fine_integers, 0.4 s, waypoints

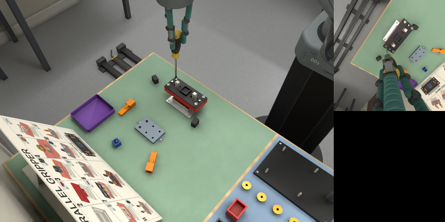R 361 -366 240, 0 0 -100, 18 98 0, 31. Base. Camera 840 80 809, -40 -41 -82, -69 72 -3
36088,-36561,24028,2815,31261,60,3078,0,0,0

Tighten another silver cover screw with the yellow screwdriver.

36845,-36899,24908,-8312,30272,48,2209,-1,3,0
